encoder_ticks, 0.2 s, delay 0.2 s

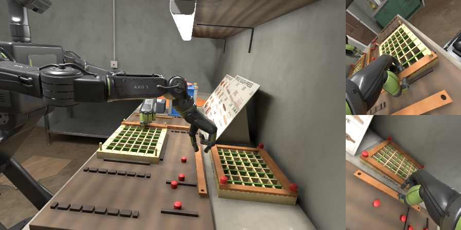R joints 86 17 -85 46 66 -58 33, 723 -150 935, 0 0 -100, 100 2 0, 7, tips 15 31 124, 15 63 125, 6 43 74, -10 40 66, -22 39 60. L joints 64 44 -65 92 100 -72 -51, 475 139 886, 1 0 -100, 1 100 0, 9, tips 19 -30 107, 18 -62 108, 6 -45 62, -10 -43 56, -22 -42 51. Torso joints 392. Base. Camera 658 -793 1232, -6 96 -28, 99 8 7
3030,2239,1082,2567,2794,1390,2424,7,15,31,124,15,63,125,6,43,74,-10,40,66,-22,39,60,2778,2550,1312,3097,3182,1228,1469,9,19,-30,107,18,-62,108,6,-45,62,-10,-43,56,-22,-42,51,392,0,0,2048

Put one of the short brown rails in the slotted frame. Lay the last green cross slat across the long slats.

3030,2239,1082,2568,2793,1390,2424,7,15,31,124,15,63,125,6,43,74,-10,40,66,-21,39,60,2780,2549,1313,3096,3182,1225,1470,20,17,-21,106,17,-71,108,6,-44,65,-10,-42,58,-21,-41,51,392,0,0,2048
